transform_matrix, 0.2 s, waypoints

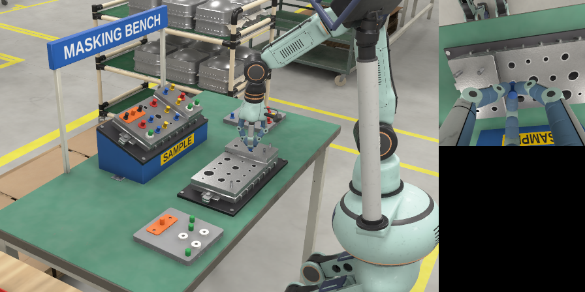R 310 138 130, 0 -1 -100, 61 79 -1, 8, tips 0 -11 146, 11 6 146, -10 6 146. Base. Camera -379 1573 949, 43 -77 -46, -86 -51 4
matrix: -0.791 0.611 -0.004 0.310 0.611 0.791 -0.008 0.138 -0.002 -0.009 -1.000 0.130; gripper: 0.008; thumb: 0.000 -0.011 0.146; index: 0.011 0.006 0.146; middle: -0.010 0.006 0.146
base: 0.000 0.000 0.000

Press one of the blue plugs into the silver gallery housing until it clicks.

matrix: -0.838 0.546 -0.005 0.299 0.546 0.838 0.000 0.190 0.004 -0.003 -1.000 0.126; gripper: 0.000; thumb: 0.000 -0.004 0.143; index: 0.000 0.001 0.141; middle: 0.000 0.001 0.141
